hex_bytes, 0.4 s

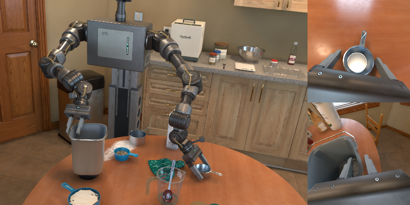R -302 664 1233, -8 62 -78, -100 0 10, 35. L 303 845 1263, 63 71 -31, -44 0 -90, 102. Camera 868, 3 38 93, 100 -8 0

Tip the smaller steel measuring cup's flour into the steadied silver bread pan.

8007FE7AF80080080098881D7FD7B980080080013B
